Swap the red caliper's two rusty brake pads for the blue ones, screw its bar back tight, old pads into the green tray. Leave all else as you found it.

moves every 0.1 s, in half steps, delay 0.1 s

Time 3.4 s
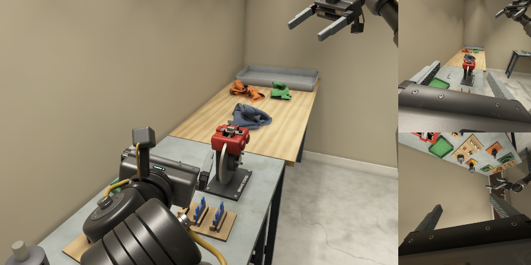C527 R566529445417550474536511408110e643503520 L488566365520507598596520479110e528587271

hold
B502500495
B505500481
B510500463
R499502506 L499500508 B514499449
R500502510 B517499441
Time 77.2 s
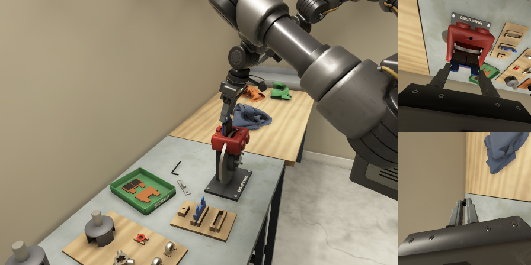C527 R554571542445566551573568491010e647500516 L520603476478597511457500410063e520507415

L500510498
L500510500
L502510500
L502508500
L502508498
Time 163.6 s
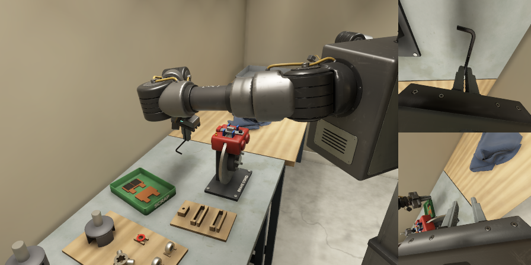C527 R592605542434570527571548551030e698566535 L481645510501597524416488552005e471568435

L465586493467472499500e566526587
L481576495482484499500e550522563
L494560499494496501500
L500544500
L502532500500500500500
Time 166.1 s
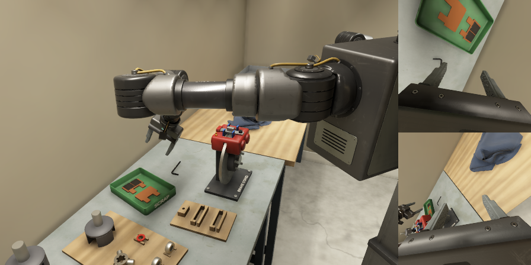C527 R592605542433570526571548551080e698566535 L455633478458587526417451528079e461557409

L461438431517500530500
L464444439516500526500
L472456452513500520500
L486476474506500511500
L495492493
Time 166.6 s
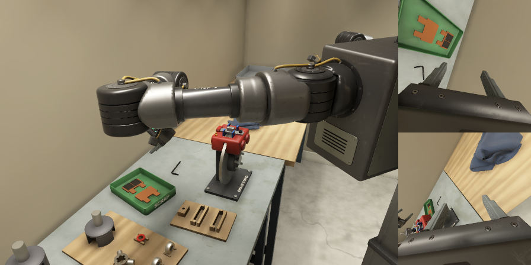C527 R592605541433570527571548551080e698566535 L446618461439570538431430519079e460554384

hold
hold
hold
hold
hold
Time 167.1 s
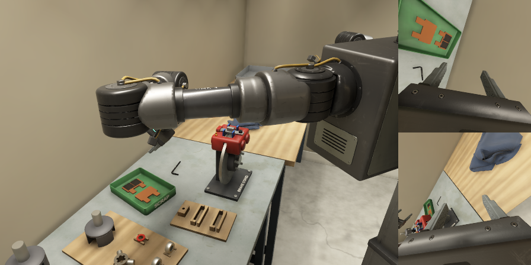C527 R592605542434570527571548551080e698566535 L446618461439570538432430520079e461554382

R500498500
L500500500
hold
hold
hold
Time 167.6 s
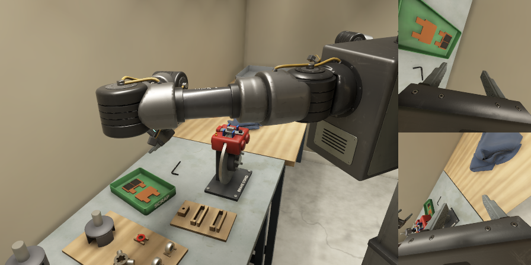C527 R592605542434570527571548551080e697566535 L446618461439570538432430520079e461554382

hold
hold
hold
hold
hold
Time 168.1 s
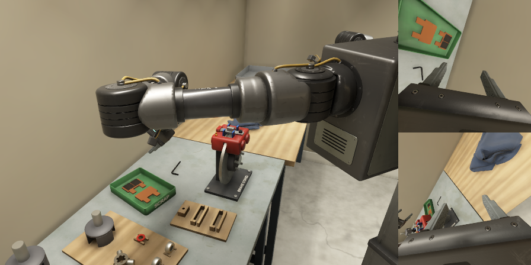C527 R592605542433570527571548551080e697566535 L446618461439570538432430520079e461554382

done
